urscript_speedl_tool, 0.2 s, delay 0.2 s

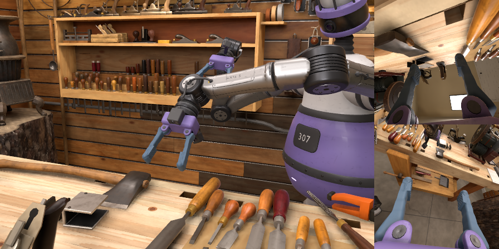R 86 147 1245, -40 51 -76, -91 -11 40, 100. L -54 284 800, -36 70 -62, 89 5 -46, 78. Camera 373, 0 24 97, 100 0 0

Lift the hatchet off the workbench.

speedl(in_tool([0.000, 0.000, 0.000, 0.00, 0.00, 0.00]), a=5) # right
rq_move(0) # right
speedl(in_tool([0.061, -0.155, -0.002, 0.07, -0.05, 0.02]), a=5) # left
rq_move(15) # left
